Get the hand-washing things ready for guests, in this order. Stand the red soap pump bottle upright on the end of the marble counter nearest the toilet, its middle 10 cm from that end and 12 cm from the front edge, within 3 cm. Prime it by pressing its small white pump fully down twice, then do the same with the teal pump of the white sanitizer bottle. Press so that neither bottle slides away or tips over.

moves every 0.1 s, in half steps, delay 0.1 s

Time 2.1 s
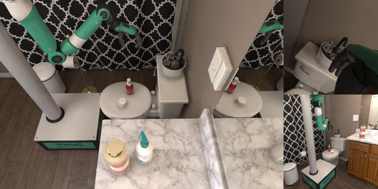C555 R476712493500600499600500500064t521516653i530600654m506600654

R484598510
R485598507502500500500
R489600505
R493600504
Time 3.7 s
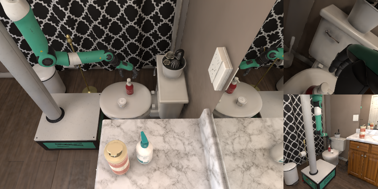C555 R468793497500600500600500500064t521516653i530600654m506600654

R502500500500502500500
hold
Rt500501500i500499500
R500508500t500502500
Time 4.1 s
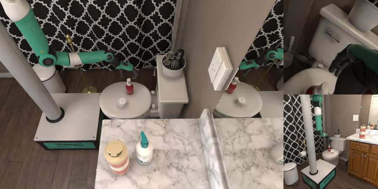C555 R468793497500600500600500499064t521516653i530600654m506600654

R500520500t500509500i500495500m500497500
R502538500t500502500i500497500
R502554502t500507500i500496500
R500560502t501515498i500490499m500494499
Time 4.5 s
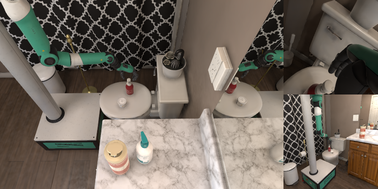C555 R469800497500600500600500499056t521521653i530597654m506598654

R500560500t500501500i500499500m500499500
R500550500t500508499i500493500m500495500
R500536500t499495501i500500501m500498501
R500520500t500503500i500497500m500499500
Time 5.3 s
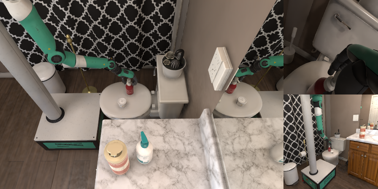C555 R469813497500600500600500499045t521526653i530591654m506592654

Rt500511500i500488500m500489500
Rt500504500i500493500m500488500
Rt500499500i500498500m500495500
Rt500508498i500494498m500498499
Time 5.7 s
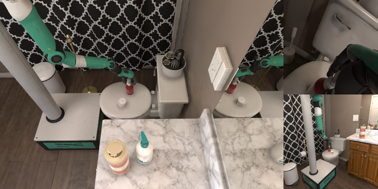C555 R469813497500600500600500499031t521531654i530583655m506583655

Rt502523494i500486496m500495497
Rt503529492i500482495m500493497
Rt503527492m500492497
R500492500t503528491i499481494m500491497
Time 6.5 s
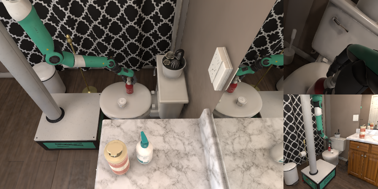C555 R469808497500600500600500499027t521534653i530581655m506583654

R500452500t504537486i499475491m501487495
R500468500
hold
hold
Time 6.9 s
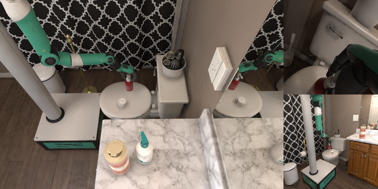C555 R468800497500600500600500499027t521534653i531581655m506583654

R502498502
hold
hold
R502498500
hold
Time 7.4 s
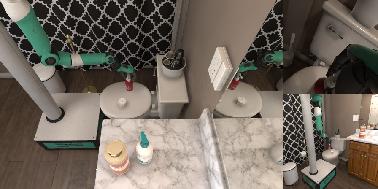C555 R469800497500600500600500499027t521534653i531581655m506583654

hold
R500494500
R502480498
R505464493
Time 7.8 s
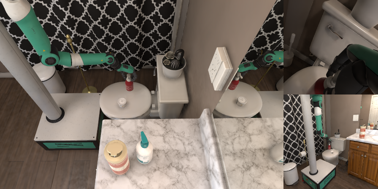C555 R469799497500600500600500499027t521534653i531581655m506583654

R507442486
R510424479
R511414469
R512408462
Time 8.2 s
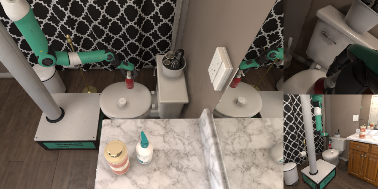C555 R470787494500600500600500499027t521534653i531581655m506583654

R511408457
R511410450
R510412444
R507414441
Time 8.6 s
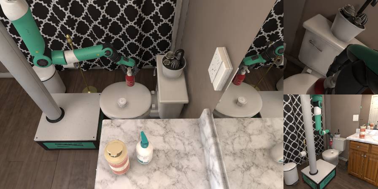C555 R473767485500600501600500499027t521534653i531581655m506583654

R506418437
R508420435
R507424431498498500500
R506426429t505537486i498474490
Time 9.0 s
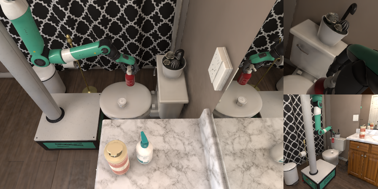C555 R474749471500600501600500500027t521534653i531581655m506583654

R506426427
R506426427
R506426427
R508426426
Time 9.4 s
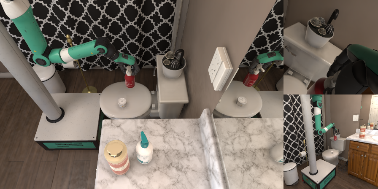C555 R475733455501600501600499501027t522534653i529581655m506582654

R506428425
R505428423
R505430421
R506432419
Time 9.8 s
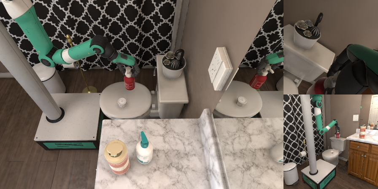C555 R476717439501600500600499501027t522534653i529581655m506582654

R504436417
R503438415
R503440415
R501442414
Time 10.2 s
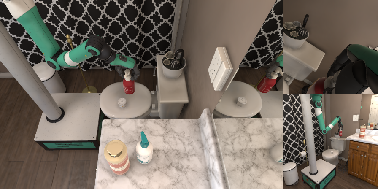C555 R477703421501600500600499501027t522534653i529581655m506582654

R500448410
R499452406
R499458404
R497462404
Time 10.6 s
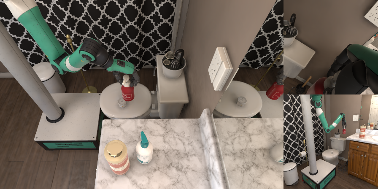C555 R477692401500600500600500501027t522534653i529581655m506582654

R494470403
R494478401498498500500
R492488399
R492496399
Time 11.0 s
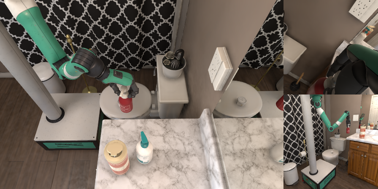C555 R476685379500600500600500501027t522534653i529581655m506582654

R490502400
R491508404
R492528418
R494546438
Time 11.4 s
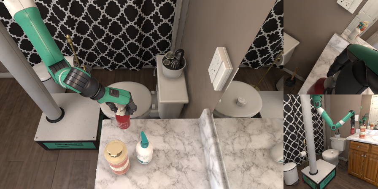C555 R474686356500600501600500502027t522534653i529581655m506582654

R496550466
R499542488
R500530500
R500518502
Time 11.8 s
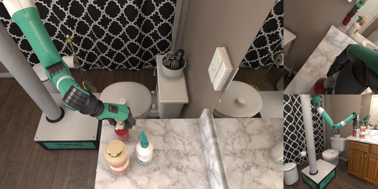C555 R473696347500600500600500502027t522534653i529581655m506582654

R500512502
R500508500
R500504500
hold
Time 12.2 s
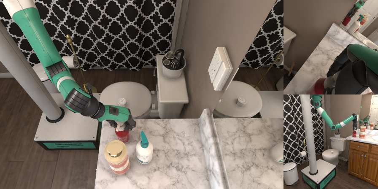C555 R473700347500600500600500502027t522534653i529581655m506582654

hold
R500498500
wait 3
R500500500t502523493i500484495m500492497
Rt500504499i500497499m500499499
Rt500499500i500501500m500501500
Rt500499500i500501500m500501500
Rt500499500i500502500m500502500
Rt500498500i500502500m500503500
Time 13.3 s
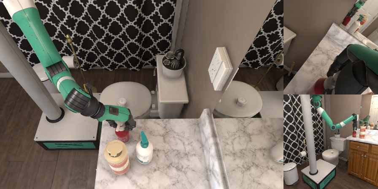C555 R473700347500600500600500501032t522532653i530583655m505584654

Rt500493500i500507500m501508500
Rt500492500i500508500
Rt500495500i500505500m500503500
hold
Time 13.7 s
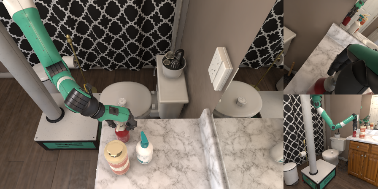C555 R473700347500600500600500501046t521525653i530591655m506592654

R500496500t500497500i500503500m500502500
R500486500t500492500i500508500m500508500
R500472500502500498500t500487500i500513500m500514500
R498456500503500493500t500484500i500516500m500516500
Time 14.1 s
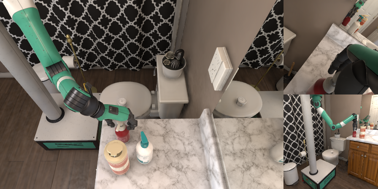C555 R473698347500600500600500502057t521519653i530597655m506597655

R498446498505500487500t500485500i500515500m500515500
R497448497508500480500
R495454495510500473500
R494458491511500469500
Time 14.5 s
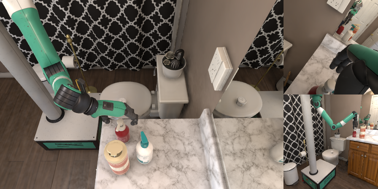C555 R473686347513599504599487501091t521503653i530614655m506614655

R493462489510500471500
R496466491507500478500
R499474494505500487500
R499488496503500493500
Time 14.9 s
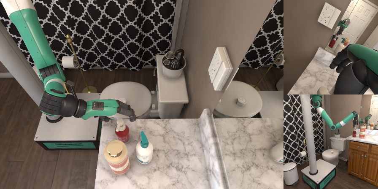C555 R473678345531594510595469500092t521502653i530614655m506614655

hold
hold
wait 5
Rt503501500i500502499
Rt532519501i501512497m500509501
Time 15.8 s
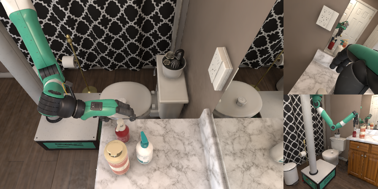C555 R473677345533594511594467500092t521502653i530614655m506614655

Rt562550489i504540485m500531498
Rt565580466i506548476m500551490
Rt531593446i505538476m501555478
Rt492577450i503520484m501535479
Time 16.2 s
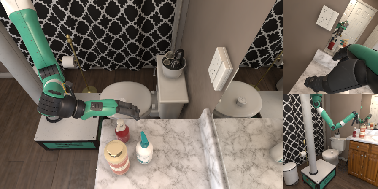C555 R473677345533594511594467500080t585549642i534652641m505648653

Rt479544470i502511490m501515488
Rt490513491i500505496m500505496
Rt495496505i494482516m499484512
Rt492478515i488442534m499426523
